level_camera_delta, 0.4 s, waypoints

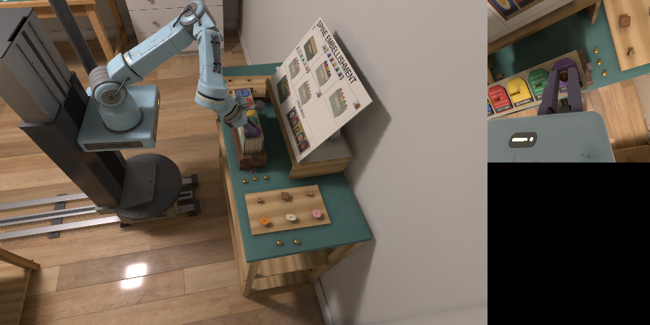R 53 682 588, 64 76 0, 1 0 -100, 15. Base. Camera 1670, 3 83 55, 100 -4 0

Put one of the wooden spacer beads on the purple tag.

R500508500500500500494 B500500500
